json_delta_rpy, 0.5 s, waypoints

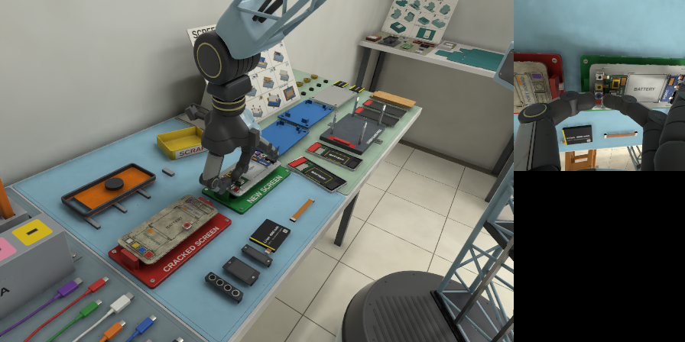R 708 -47 846, -7 -9 -99, -63 -77 12, 9, tips 0 -17 158, 30 123 159, 0 15 160, -30 125 157. Camera 740 554 1285, -12 -82 -56, -99 7 10

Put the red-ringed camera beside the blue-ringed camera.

{"arm": {"position": {"x": 23.1, "y": 37.6, "z": 24.5}, "rotation": {"roll": -0.2, "pitch": -0.2, "yaw": 0.9}, "thumb": {"thumb_x": 0.0, "thumb_y": 0.1, "thumb_z": 0.1}, "index": {"index_x": 0.0, "index_y": 2.5, "index_z": -2.4}, "middle": {"middle_x": 0.0, "middle_y": 0.1, "middle_z": -0.1}, "ring": {"ring_x": 0.0, "ring_y": 0.1, "ring_z": 0.0}}}
